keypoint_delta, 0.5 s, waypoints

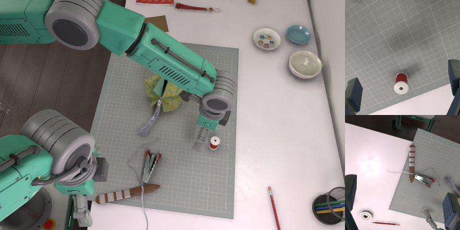R -146 604 155, 0 100 0, 1 0 100, 116. L 108 819 380, -6 100 3, 36 0 93, 116. Camera 889, 2 89 46, 100 -2 0

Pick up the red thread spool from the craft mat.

R500500500 L511537490512501494513500493
